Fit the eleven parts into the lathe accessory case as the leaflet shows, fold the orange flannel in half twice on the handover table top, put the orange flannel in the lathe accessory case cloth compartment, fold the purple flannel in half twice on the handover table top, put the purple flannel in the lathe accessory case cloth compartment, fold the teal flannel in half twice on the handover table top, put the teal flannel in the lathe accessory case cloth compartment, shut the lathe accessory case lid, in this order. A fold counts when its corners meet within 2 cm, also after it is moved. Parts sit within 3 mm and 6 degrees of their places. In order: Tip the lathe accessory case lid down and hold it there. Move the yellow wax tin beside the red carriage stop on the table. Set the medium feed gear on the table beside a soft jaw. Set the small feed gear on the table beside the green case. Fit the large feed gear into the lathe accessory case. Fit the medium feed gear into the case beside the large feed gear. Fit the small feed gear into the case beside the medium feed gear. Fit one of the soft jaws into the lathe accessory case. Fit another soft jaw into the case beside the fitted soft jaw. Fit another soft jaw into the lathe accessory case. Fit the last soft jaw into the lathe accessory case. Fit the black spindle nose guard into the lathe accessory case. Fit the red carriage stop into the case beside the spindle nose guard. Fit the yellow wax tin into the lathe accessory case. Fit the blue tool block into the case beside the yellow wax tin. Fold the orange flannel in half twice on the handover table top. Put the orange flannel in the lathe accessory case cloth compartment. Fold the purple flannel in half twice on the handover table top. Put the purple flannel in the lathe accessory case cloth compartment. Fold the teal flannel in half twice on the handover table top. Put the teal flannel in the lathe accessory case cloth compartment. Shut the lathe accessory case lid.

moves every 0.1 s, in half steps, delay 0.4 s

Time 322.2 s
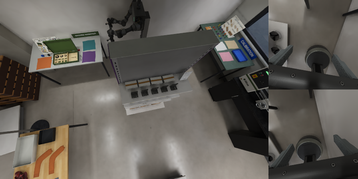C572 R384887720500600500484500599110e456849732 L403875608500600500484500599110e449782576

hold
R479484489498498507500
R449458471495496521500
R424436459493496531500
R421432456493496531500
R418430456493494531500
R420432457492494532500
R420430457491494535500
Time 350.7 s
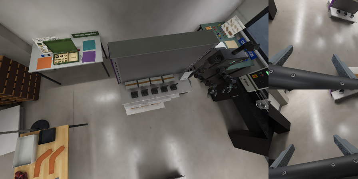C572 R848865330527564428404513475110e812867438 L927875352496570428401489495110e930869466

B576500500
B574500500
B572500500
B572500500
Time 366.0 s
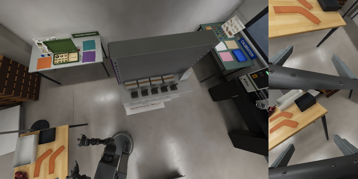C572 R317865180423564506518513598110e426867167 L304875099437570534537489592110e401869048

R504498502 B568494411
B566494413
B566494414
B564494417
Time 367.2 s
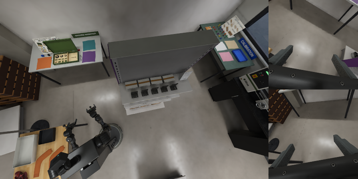C572 R341865294447564556579513560110e412867209 L277875243477570568590489543110e314869139

R499498499 B532498461
L499498499 B528498468
L499498496 B523499476
B517499482
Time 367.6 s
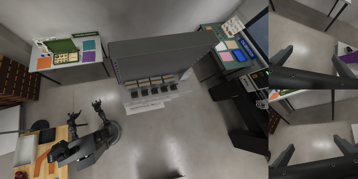C572 R360865316458564565589513544110e415867220 L287875278489570571596489526110e305869169

R497500497 L497500494 B511499489
L497498494 B506499492
hold
hold
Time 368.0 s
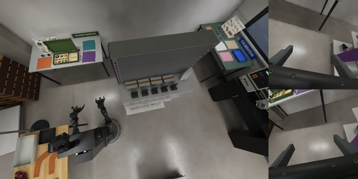C572 R373865328466564569593513534110e417867227 L297875298497570572598489515110e303869188

R501498499
hold
hold
hold
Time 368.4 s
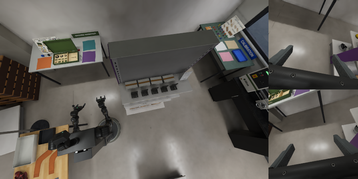C572 R374865331467564570594513533110e418867230 L298875302498570572598489513110e303869192

L500500500
hold
hold
hold
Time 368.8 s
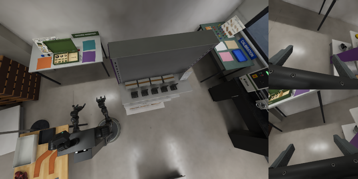C572 R375865331467564570594513532110e418867229 L298875302499570572599489513110e303869192

B501500500
B505500500
B513500500
B524500502
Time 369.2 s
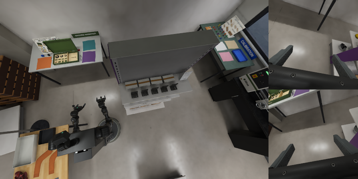C572 R375865331467564570594513532110e418867229 L298875302499570572599489513110e303869192

B535500506
B544501509
B552501509
B558502508
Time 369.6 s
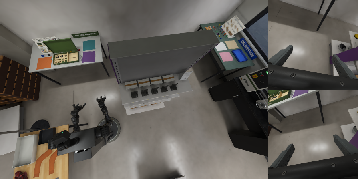C572 R376864333468563571594513531110e418867231 L299874305500569572599489511110e302869195

B565502507
B568502505
B571502502
B573502502
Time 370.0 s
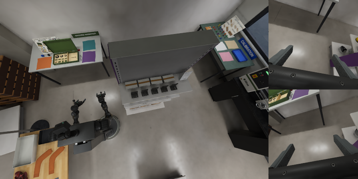C572 R372865352468564570594513531110e415867247 L295875324499570572599489512110e299869211

B573502501
B571502499
B568501498
B563501497
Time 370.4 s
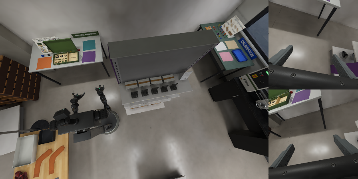C572 R364865380467564570594513532110e408867275 L288875351499570572599489513110e293869238

B559501497
B550501498
B542501498
B532501498
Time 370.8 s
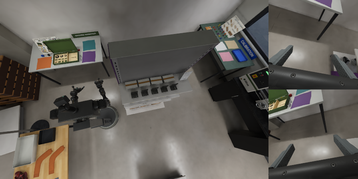C572 R357865408467564570594513532110e402867303 L281875379499570572598489513110e286869265

B523501497
B512501497
B505501500
B504501508
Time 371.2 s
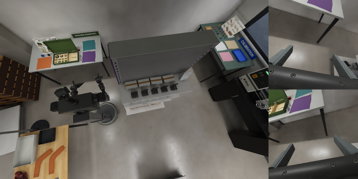C572 R353866428467564569594513533110e397867324 L276875399498570572598489513110e282869287

B508501519
B512501528
R494502505 L494504505 B517501535
L496502504 B521502540
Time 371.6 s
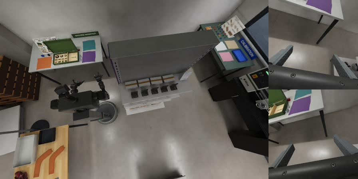C572 R353865432468564570594513532110e396867330 L276875404499570572599489513110e280869293

R499500501 B525502548
B528502553
L499500499 B531502558
R497500500 B535503567
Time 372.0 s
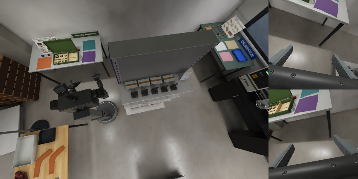C572 R338865437461564567591513540110e391867338 L264875402492570571597489521110e279869293

B537503573
L496502501 B539503575
R497500500 B541503579
B542504582
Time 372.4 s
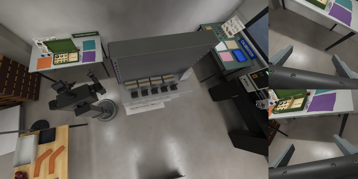C572 R309865445451564559583513555110e379867355 L242874398481570569592489537110e275869293

B542504584
B543504585
B543504583
B542504581
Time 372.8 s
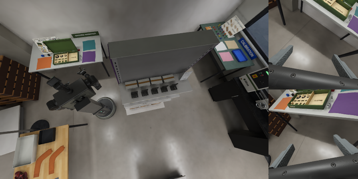C572 R267865448439564547568513572110e356867376 L212875387466570563581489557110e269869292

B541504580
B539503576
B537503572
B536503568
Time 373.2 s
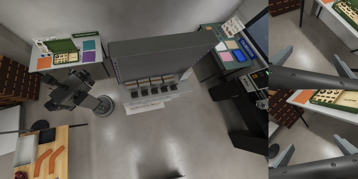C572 R221865440429564530548513587110e326867393 L184875367451570552564489576110e263869290

B532502562
B529502554
R503498500 B525502547
L503498500 B522501541
